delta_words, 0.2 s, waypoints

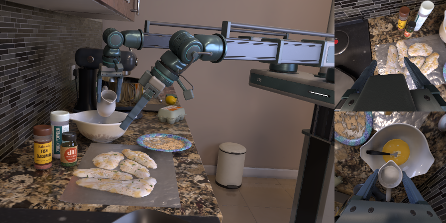R -211 259 1252, -7 98 17, -91 1 -42, 63. L -86 223 824, -56 83 4, 6 0 100, 80. Camera 419, 2 23 97, 100 -7 0

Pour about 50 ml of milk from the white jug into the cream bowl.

R up 6 near 2 tipaway 5 tipleft 2 close 10 L right 0 tipaway 0
